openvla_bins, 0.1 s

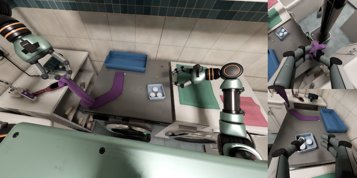R 239 -65 574, -79 4 61, 22 -91 35, 46, tips 0 -32 145, 12 31 147, -12 30 147. L -259 -45 368, 43 69 58, -70 66 -27, 0, tips 0 5 142, 12 -8 145, -12 -8 144. Base. Head 9 57. Camera 1482, 0 -54 -84

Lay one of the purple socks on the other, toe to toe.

128 128 128 128 128 128 93 128 128 128 128 128 128 128 128 128 132 129 135 132 130 128 0 128 128 128 128 128 128 128 128 128 128 128 128 128 128
